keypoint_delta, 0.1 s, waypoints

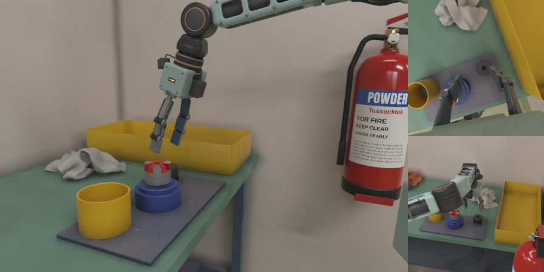R -87 161 683, -28 95 14, 47 1 88, 73. Camera 284, 0 21 98, 100 -2 0

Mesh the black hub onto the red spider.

R503537525500500502501499502
